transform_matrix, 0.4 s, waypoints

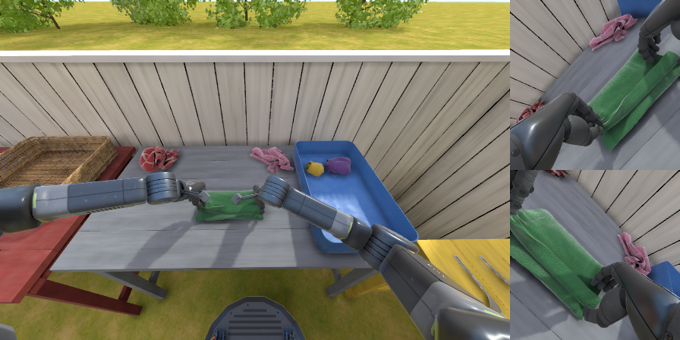R 463 -17 815, -7 -1 -100, 98 21 -7, 44, tips 15 18 125, 21 76 125, 4 77 125, -12 77 121, -28 79 109. L 450 201 847, -6 1 -100, -98 21 6, 0, tips 16 -38 125, 21 -51 126, 3 -48 124, -13 -47 122, -28 -49 110. Base. Head 0 43. Camera 95 1 1386, 70 0 -71, 0 -100 0
right matrix: -0.208 0.976 -0.068 0.463 0.978 0.207 -0.012 -0.017 0.002 -0.069 -0.998 0.815; gripper: 0.044; thumb: 0.015 0.018 0.125; index: 0.021 0.076 0.125; middle: 0.004 0.077 0.125; ring: -0.012 0.077 0.121; little: -0.028 0.079 0.109
left matrix: -0.209 -0.976 -0.064 0.450 -0.978 0.209 0.010 0.201 0.004 0.065 -0.998 0.847; gripper: 0.000; thumb: 0.016 -0.038 0.125; index: 0.021 -0.051 0.126; middle: 0.003 -0.048 0.124; ring: -0.013 -0.047 0.122; little: -0.028 -0.049 0.110
base: 0.000 0.000 0.000
head: 0.000 0.750

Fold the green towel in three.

right matrix: -0.208 0.976 -0.067 0.462 0.978 0.207 -0.012 -0.017 0.002 -0.068 -0.998 0.811; gripper: 0.042; thumb: 0.015 0.020 0.125; index: 0.021 0.074 0.125; middle: 0.004 0.074 0.125; ring: -0.012 0.074 0.121; little: -0.028 0.076 0.109
left thumb: 0.020 -0.074 0.106; index: 0.019 -0.030 0.116; middle: 0.005 -0.041 0.120; ring: -0.013 -0.048 0.122; little: -0.027 -0.049 0.110
